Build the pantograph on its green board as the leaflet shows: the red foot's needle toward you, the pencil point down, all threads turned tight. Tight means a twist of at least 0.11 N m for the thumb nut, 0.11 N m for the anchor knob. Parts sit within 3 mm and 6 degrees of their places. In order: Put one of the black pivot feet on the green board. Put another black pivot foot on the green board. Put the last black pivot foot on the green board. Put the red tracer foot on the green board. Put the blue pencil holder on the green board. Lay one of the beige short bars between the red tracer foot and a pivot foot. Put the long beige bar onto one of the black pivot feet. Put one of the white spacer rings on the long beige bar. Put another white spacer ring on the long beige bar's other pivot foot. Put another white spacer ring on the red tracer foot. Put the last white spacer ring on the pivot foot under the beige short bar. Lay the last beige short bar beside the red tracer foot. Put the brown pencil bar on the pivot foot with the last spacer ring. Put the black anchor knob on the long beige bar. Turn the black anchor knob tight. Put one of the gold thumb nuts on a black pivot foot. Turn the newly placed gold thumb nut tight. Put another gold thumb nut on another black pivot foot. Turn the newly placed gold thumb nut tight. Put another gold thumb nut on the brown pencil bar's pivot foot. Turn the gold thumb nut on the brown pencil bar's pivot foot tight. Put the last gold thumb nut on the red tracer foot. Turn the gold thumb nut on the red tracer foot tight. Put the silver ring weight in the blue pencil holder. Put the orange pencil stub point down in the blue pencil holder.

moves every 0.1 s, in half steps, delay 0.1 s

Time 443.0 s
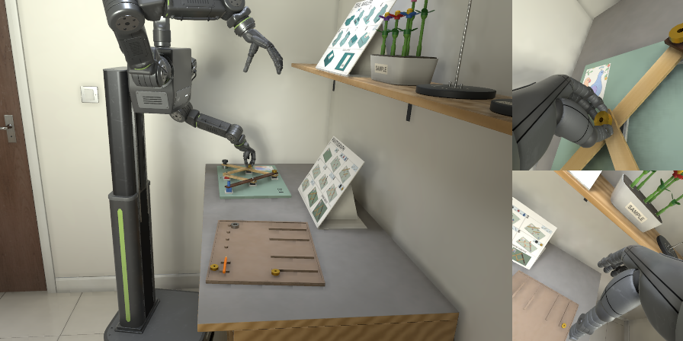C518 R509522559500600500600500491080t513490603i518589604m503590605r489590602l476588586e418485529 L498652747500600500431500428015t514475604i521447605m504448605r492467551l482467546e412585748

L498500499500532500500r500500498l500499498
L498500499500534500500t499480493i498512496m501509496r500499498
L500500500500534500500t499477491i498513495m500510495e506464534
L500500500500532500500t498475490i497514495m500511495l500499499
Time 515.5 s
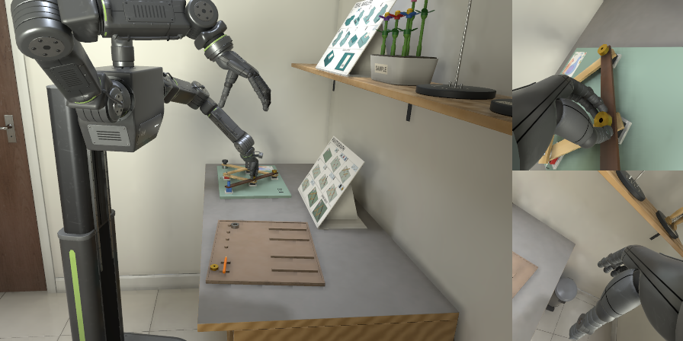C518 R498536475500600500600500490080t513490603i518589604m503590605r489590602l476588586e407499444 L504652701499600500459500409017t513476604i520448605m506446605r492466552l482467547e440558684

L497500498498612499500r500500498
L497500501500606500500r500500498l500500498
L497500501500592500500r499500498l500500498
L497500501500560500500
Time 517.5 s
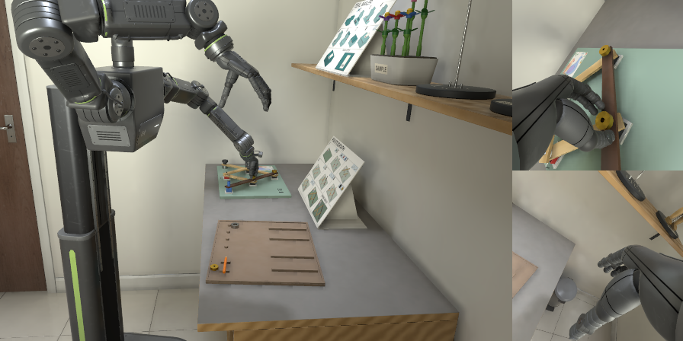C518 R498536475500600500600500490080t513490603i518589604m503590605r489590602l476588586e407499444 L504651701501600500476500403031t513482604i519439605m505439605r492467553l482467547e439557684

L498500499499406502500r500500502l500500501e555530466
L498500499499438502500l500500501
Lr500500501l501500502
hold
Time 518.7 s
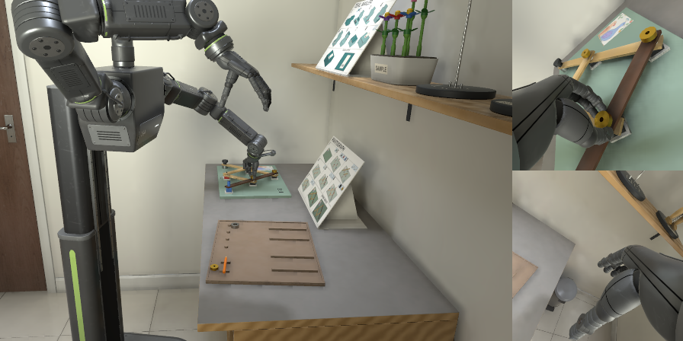C518 R498536475500600500600500490080t513490603i518589604m503590605r489590602l476588586e407499444 L504652701500600500528500404020t513478605i520445605m505444605r492466556l482467550e449563678

Lt500497499i500502499m500501499
L498498499500502500500t500491497i499503499m500503498r500500499l500500499
L498500499500506500500t501485495i499506498m500506497r500500497l500500498
L497500498500530500500t501484495m500507497
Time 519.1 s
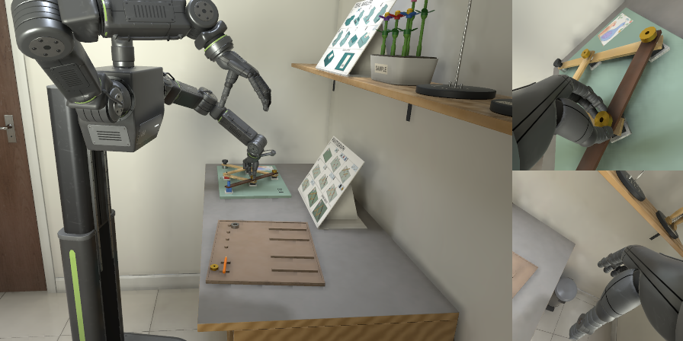C518 R498536475500600500600500490080t513490603i518589604m503590605r489590602l476588586e407499444 L504652701500600500526500404018t513476604i520446605m505445605r492466554l482467549e449563679

L497500498500556500500i499508498m500508497l500500498
L497500498500584500500r500500498l501500498
L496500500500602500500r500500498
L496500500500610500500r500500498l500500498
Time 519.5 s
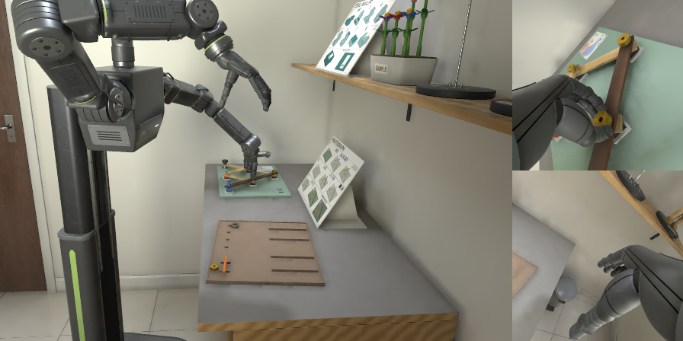C518 R498536475500600500600500490080t513490603i518589604m503590605r489590602l476588586e407499444 L504652701499600500482500402017t513476604i520446605m505446605r492466552l483467546e442559683

L496500500500612500500
L498498499499614497500r500500498l500500498
L497498501499612497500
L497500501498604499500r500500498l500499499
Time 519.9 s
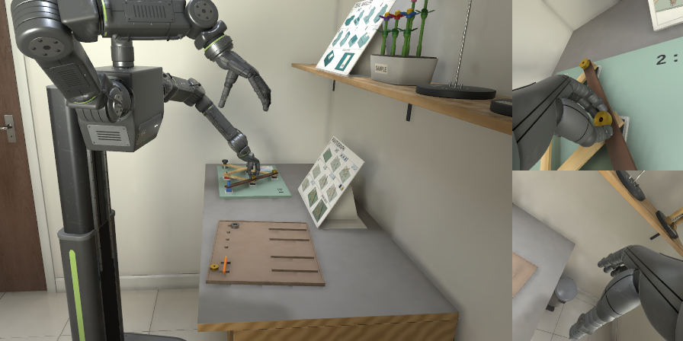C518 R498536475500600500600500490080t513490603i518589604m503590605r489590602l476588586e407499444 L504652701500600501429500429017t514476604i520447605m505446605r492466550l482467545e435555686

L497500501499590502500
L500500500500560500500
L500498500
Lt500486496r500499499l500499499
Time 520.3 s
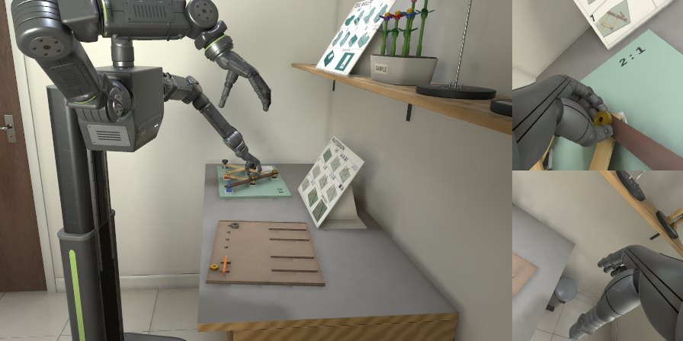C518 R498536475500600500600500490080t513490603i518589604m503590605r489590602l476588586e407499444 L504652701500600500404500472017t514476604i520447605m505446605r492466548l482466544e432553687

L497500501498502499500
hold
hold
Lr499499499
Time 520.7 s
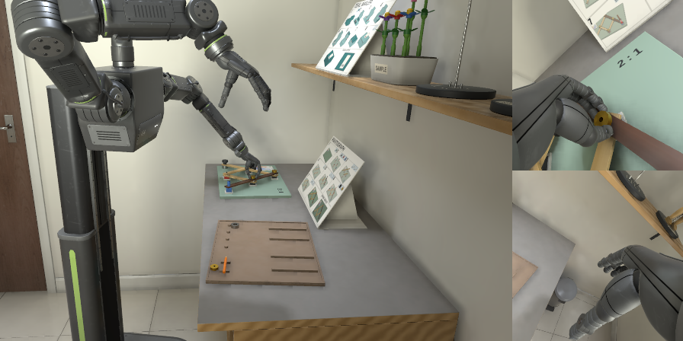C518 R498536475500600500600500490080t513490603i518589604m503590605r489590602l476588586e407499444 L504652701500600500404500473017t514476604i520447605m505446605r492466548l482465543e432553687

hold
Lt500489497i499505498m500505498
L500498500t500496499i500502499m500502499r501500500
L500498500500496500500t500501500i500499500m500499500r501501501
L498496499500474500500t500501500i500499500m500499500
L498496499501448498500t500501500i500498500m500498500
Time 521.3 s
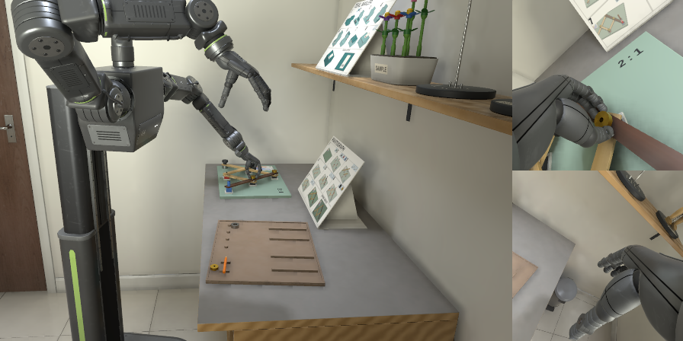C518 R498536475500600500600500490080t513490603i518589604m503590605r489590602l476588586e407499444 L504652701500600500404500472020t514478605i521446605m505445605r492465548l482465543e432553687

L498496499501420498500t500502500i500497500m500497500
L498496499501400498500t500505500i500493500m500494500r500500501l500501501e523510493
L497496498500390500500m500495500r499500503
L499496497502386501500t499503500i499496500l500501504
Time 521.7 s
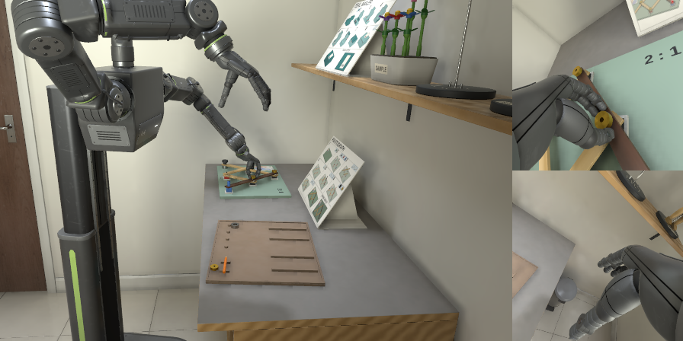C518 R498536475500600500600500490080t513490603i518589604m503590605r489590602l476588586e407499444 L504652701501600500430500429028t513481605i521441605m505440605r492466548l482466543e433554686

L498498496501386503500r500500505
L498500496499388502500
L497500498499394502500r500500504
L498500499500406500500l501501503
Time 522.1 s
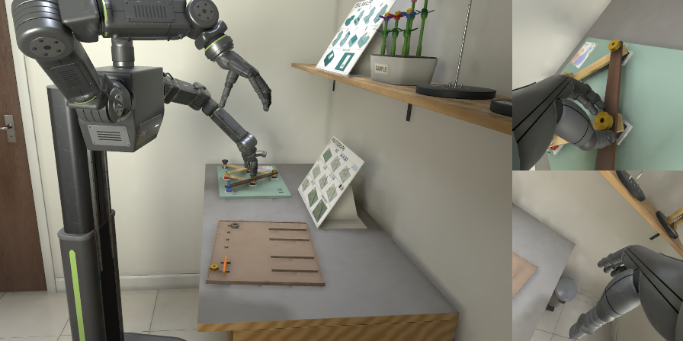C518 R498536475500600500600500490080t513490603i518589604m503590605r489590602l476588586e407499444 L504652701501600500499500400032t513483605i520438605m505439605r492466554l482466547e444561682

L498500499502438501500
Ll500500501
L499500497499492502500l500500501
L498498499
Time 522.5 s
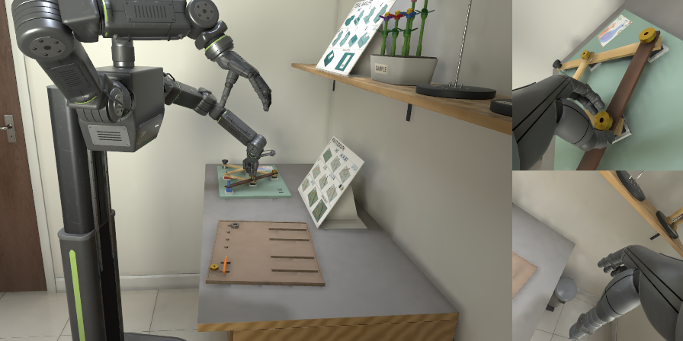C518 R498536475500600500600500490080t513490603i518589604m503590605r489590602l476588586e407499444 L504652701500600501526500404032t513483605i520438605m505439605r492466555l482467549e448564679

hold
Lt500497500i500503500m500502500
Lt500495500i500505500m500505500
Lt500495500
Lt500495500i500505500m500505500
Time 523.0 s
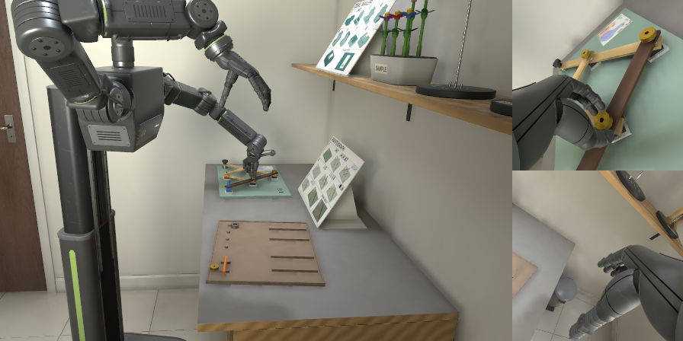C518 R498536475500600500600500490080t513490603i518589604m503590605r489590602l476588586e407499444 L504652701500600500527500404027t513481605i520441605m505440605r492466555l482467550e448564679

Lt500496500i500505500m500505500
L498498499501502498500t500501500i500505500m500505500
Lt500499500i500501500m500501500
L497500498500502500500t501492498i500502499m500502499r500500499
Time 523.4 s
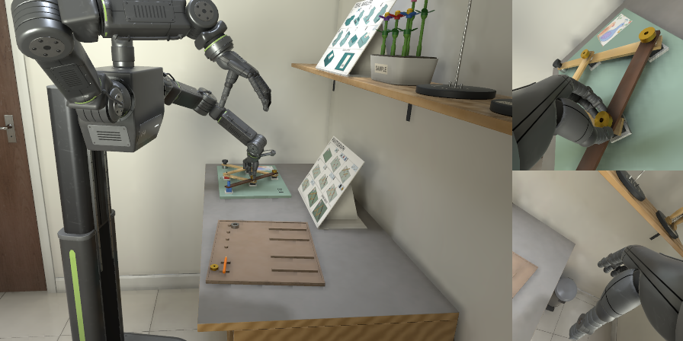C518 R498536475500600500600500490080t513490603i518589604m503590605r489590602l476588586e407499444 L504652701500600500526500403020t513479605i520446606m505446606r492466555l482467550e448564679

L497500498500506500500t501485496i499504498m500503498r500500497l500500498
L497500498500528500500t501483495i499507498m500506497l501500498
L498500499500556500500t501486496m500507497
L496500500500584500500t501486496i499508498r500500498l501500498
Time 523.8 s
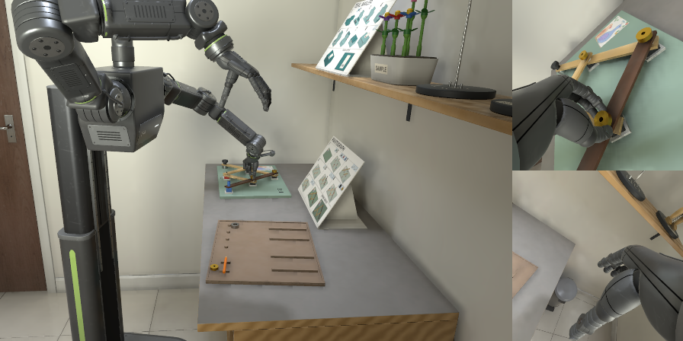C518 R498536475500600500600500490080t513490603i518589604m503590605r489590602l476588586e407499444 L504652701500600500520500402018t513476604i520445605m505445605r492466553l482467548e447563679

L496500500500602500500r500500498
L496500500500612500500t500486496i499507498r500500498l500500498
L497500501500614500500
L498498499501614498500r500500498l500500498
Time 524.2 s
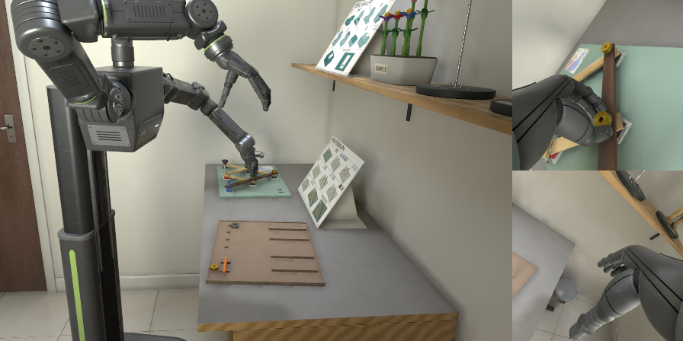C518 R498536475500600500600500490080t513490603i518589604m503590605r489590602l476588586e407499444 L504652701500600500464500407017t514476604i520446605m505446605r492466551l483467546e439558684

L498498499501612498500
L497500501500604500500
L497500501499590502500r500499498l500499499
L499500502498560499500
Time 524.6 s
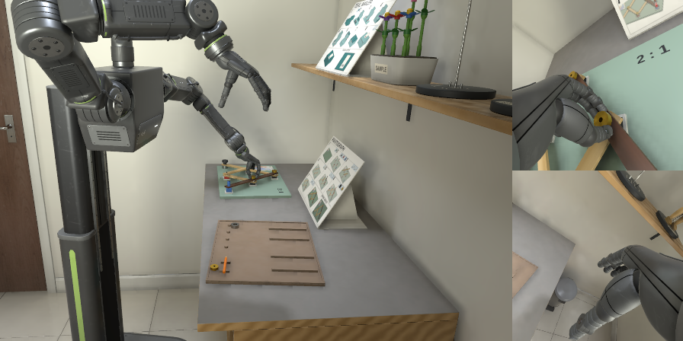C518 R498536475500600500600500490080t513490603i518589604m503590605r489590602l476588586e407499444 L504652700500600501413500450017t513476604i520446605m505446605r492466549l482467545e432554687

hold
hold
hold
Lr499499499l500499499
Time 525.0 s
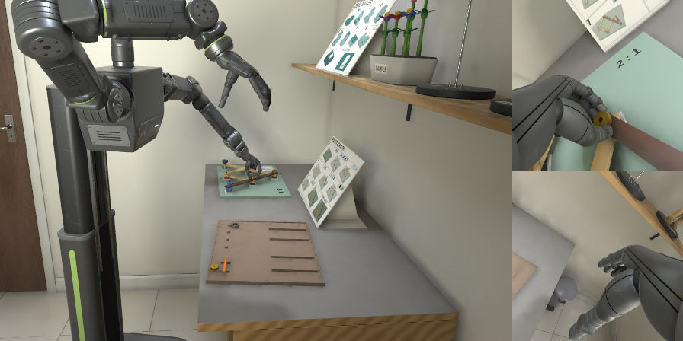C518 R498536475500600500600500490080t513490603i518589604m503590605r489590602l476588586e407499444 L504652701500600500403500475017t513476604i520446605m505446605r492465548l482466544e432553687

Lt500489497i499505499m500505499
Lt500496499i500502499m500502499r500499500l501500500
L500498500500496500500t500501500i500499500m500499500r501501501l500501501
L498496499500476500500t500501500i500499500m500499500
L498494499501450498500t500501500i500498500m500498500
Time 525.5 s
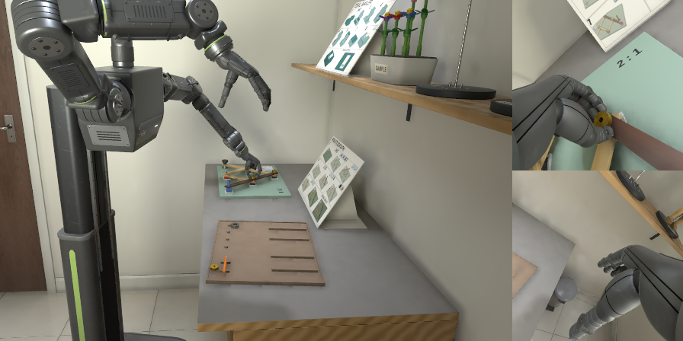C518 R498536475500600500600500490080t513490603i518589604m503590605r489590602l476588586e407499444 L504652701500600500404500473020t513478605i520445605m505445605r492465548l482466544e432553687

L497496501501420498500t500502500i500497500m500497500
L498496499501400498500t500505500i500494500m500495500r500500501l500500501e523510493
L497498498500390500500r499500503
L499496497500386500500l501501504
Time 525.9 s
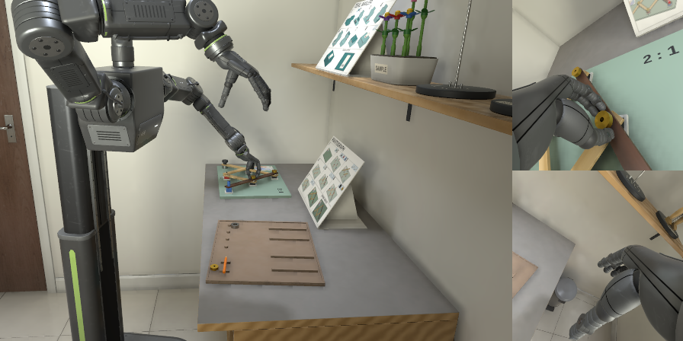C518 R498536475500600500600500490080t513490603i518589604m503590605r489590602l476588586e407499444 L504652701501600500428500431027t513481604i520441605m505441605r492466549l482466544e433554687

L498498496499386502500
L499500497501386503500r500500502l500500503
L498500499501392503500l500500502
L498502499501406503500r500500502
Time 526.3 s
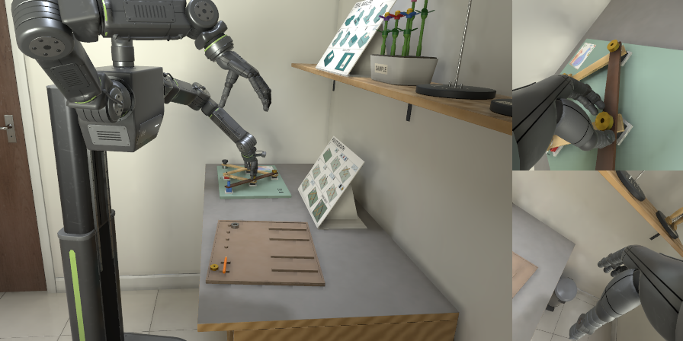C518 R498536475500600500600500490080t513490603i518589604m503590605r489590602l476588586e407499444 L504652701501600500490500401031t513483604i520439605m505439605r492466552l482467548e441559683

L497500498500438500500l500500501
L498500496500470500500r500500502l500500501
hold
hold
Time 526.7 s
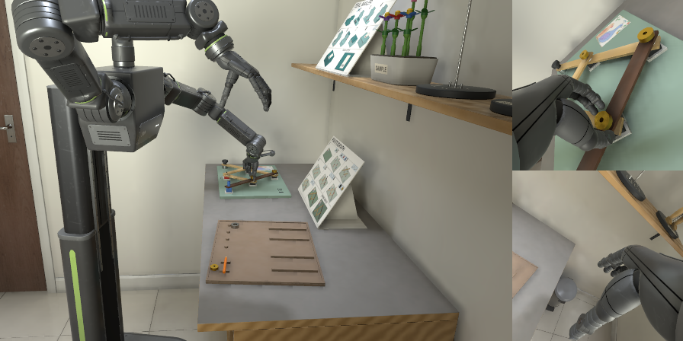C518 R498536475500600500600500490080t513490603i518589604m503590605r489590602l476588586e407499444 L504652701500600500525500403031t513483604i520439605m505439605r492466554l482467550e448564679

Lr500500501
Lt500497500i500503500m500503500
Lt500495500i500505500m500505500
hold
Lt500496500i500505500m500505500
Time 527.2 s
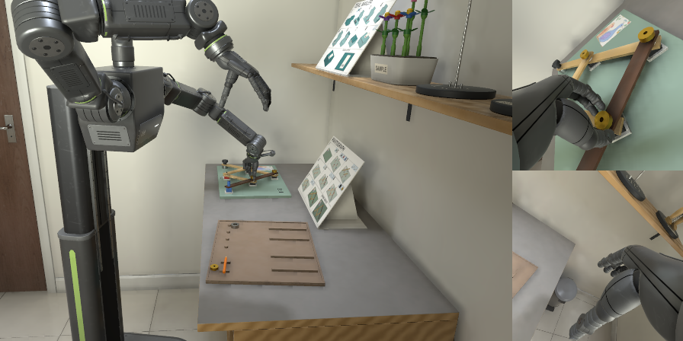C518 R498536475500600500600500490080t513490603i518589604m503590605r489590602l476588586e407499444 L504652701500600500525500403027t513481604i520441605m505441605r492466555l482467550e448564679

Lt500496500i500505500m500505500
L497498501500502500500t499496500i500505500m500505500
Lt500499500i500501500m500501500
Lt500493498i499502499m500503498r500500499
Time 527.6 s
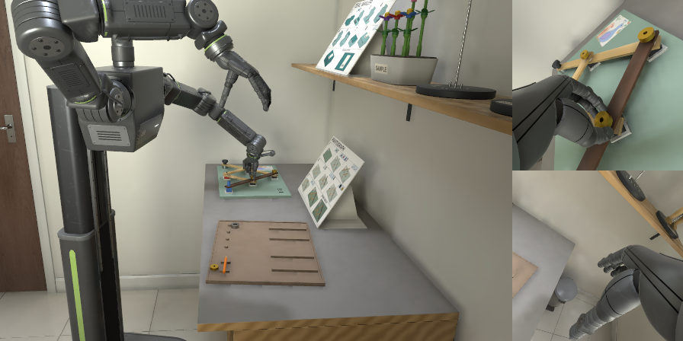C518 R498536475500600500600500490080t513490603i518589604m503590605r489590602l476588586e407499444 L504652701500600500525500403020t513478605i520446606m505446606r492466555l482467550e448564679

L498498499500506500500t501487496i499505498m500505497r500500498l501500498
L498500499500528500500t501484495i499507498m500507497
L497500498500556500500r500500498
L497500498500584500500i499508498r500500498l501500498
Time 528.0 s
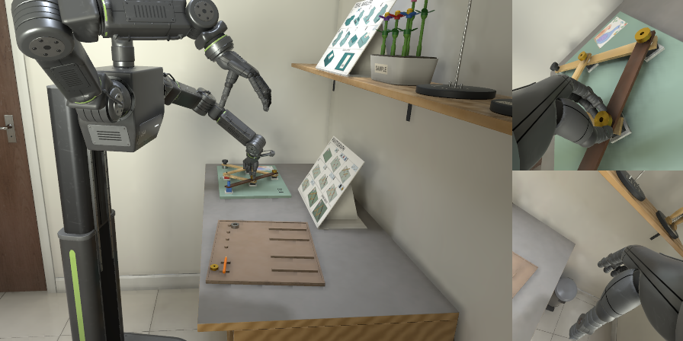C518 R498536475500600500600500490080t513490603i518589604m503590605r489590602l476588586e407499444 L504652701500600500515500401018t513476604i520446605m506446605r492466553l482467548e445563680

L496500500500602500500m499508497r500500498
L497498501500612500500r500500498l500500498
L496500500500614500500
L498500499500614500500r500500498l500500498
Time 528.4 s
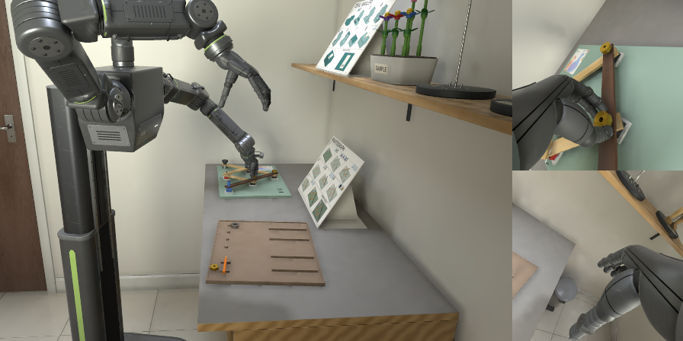C518 R498536475500600500600500490080t513490603i518589604m503590605r489590602l476588586e407499444 L504652701500600500455500411017t514476604i520447605m505447605r492466551l483467546e436557685

L498498499499612497500
L498500499498604499500
L497500501498590499500m500506498r500499498l500499499
L499498502500560500500
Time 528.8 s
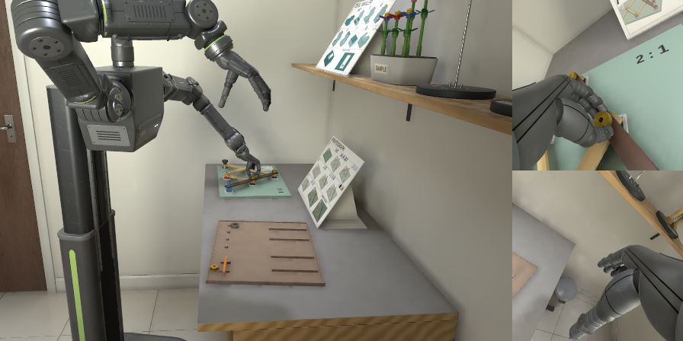C518 R498536475500600500600500490080t513490603i518589604m503590605r489590602l476588586e407499444 L504652701500600500412500452017t514476604i520447605m505447605r492466550l482467545e432554687

hold
hold
Lt499488497i499506498m500506498r499499499l500499499
L498500499
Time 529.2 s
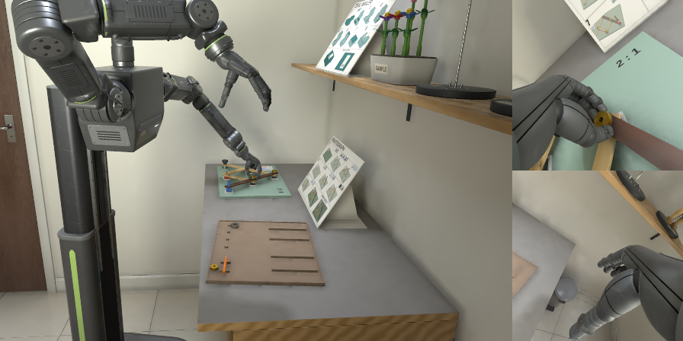C518 R498536475500600500600500490080t513490603i518589604m503590605r489590602l476588586e407499444 L504652701500600500403500476017t514476604i520447605m505446605r492465548l482466544e432553687

hold
Lr500499499
hold
L497500498t500486496
hold
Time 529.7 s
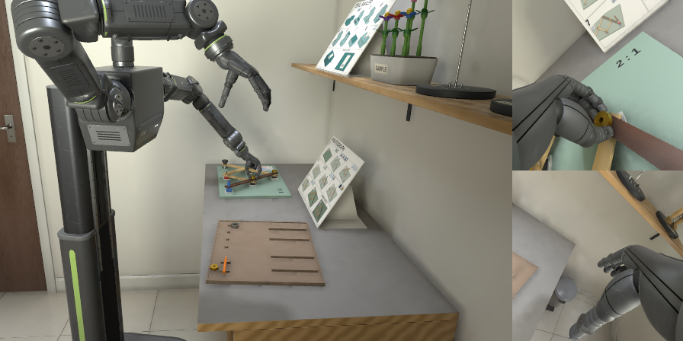C518 R498536475500600500600500490080t513490603i518589604m503590605r489590602l476588586e407499444 L504652701500600500403500476018t513477604i520447605m505447605r491464547l482465543e432553687

hold
Lt500485496i499507498
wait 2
Lt500493498i499504499m500503499
L498500499499496497500t500501500i499500500m500501500
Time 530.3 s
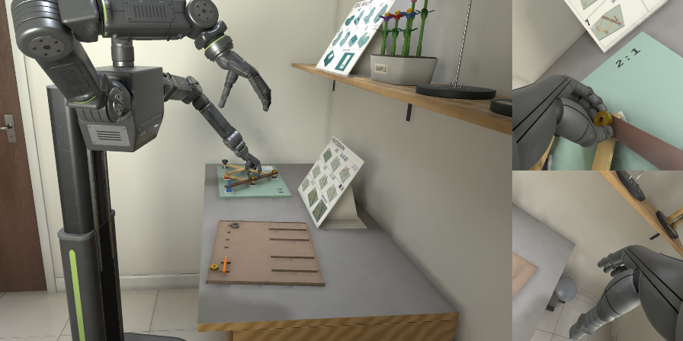C518 R498536475500600500600500490080t513490603i518589604m503590605r489590602l476588586e407499444 L504652701500600500403500476017t513476604i520446605m505446605r491464547l482465543e432553687

L498498499498476499500i500499500m500499500
L497496501500452500500t500501500i500498500m500498500
L498494499500424500500t500502500i500498500m500498500
L498496499501402498500t500503500i500497500m500497500e517510494
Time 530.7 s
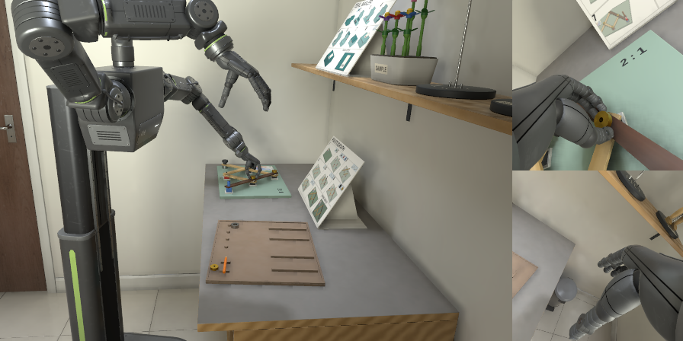C518 R498536475500600500600500490080t513490603i518589604m503590605r489590602l476588586e407499444 L504652701500600500407500464021t513478605i520445605m505445606r491464547l482465543e432553687

L498496496501390498500t500504500i500495500m500495500r500501503l500500502
L498498499502384501500l500501503
L498500496501384503500i500497500r500502506l501503504
L498500496499386502500r500500503l501501504
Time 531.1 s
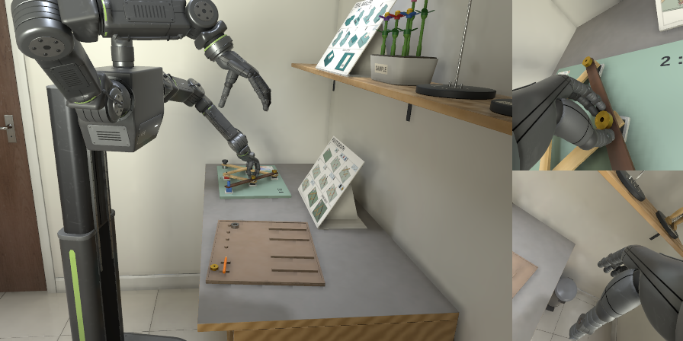C518 R498536475500600500600500490080t513490603i518589604m503590605r489590602l476588586e407499444 L504652701501600500447500415029t513482605i520440605m505440606r491465549l482465545e436556685

L499500497500392500500m500499500r500500503l500500503
L498500499500406500500r500500502l500500502e557532467
L498500499502436501500
Lr500500501l500500501
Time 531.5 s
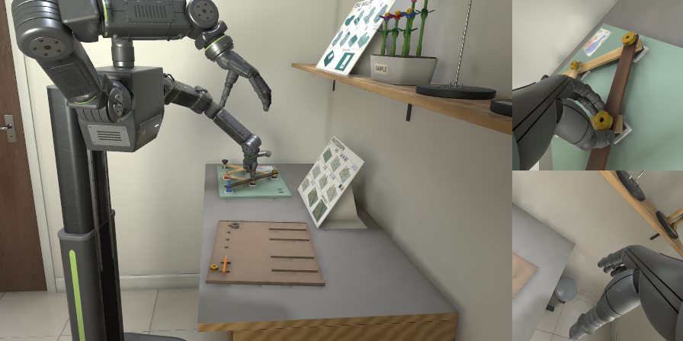C518 R498536475500600500600500490080t513490603i518589604m503590605r489590602l476588586e407499444 L504652701501600500511500401031t513483604i520439605m505439606r492465553l482467549e445563681

Lr500500501
hold
Ll501500501
Lr500501501
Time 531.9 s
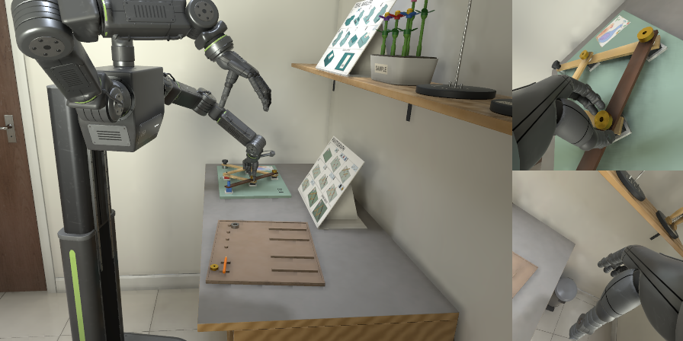C518 R498536475500600500600500490080t513490603i518589604m503590605r489590602l476588586e407499444 L504652701500600501524501403031t513483604i520439605m505438606r492465554l482467550e448564679

hold
Lt500495500i500505500m500506500
hold
Lt500495500i500505500m500506500
Lt500496500i500506500m500506500
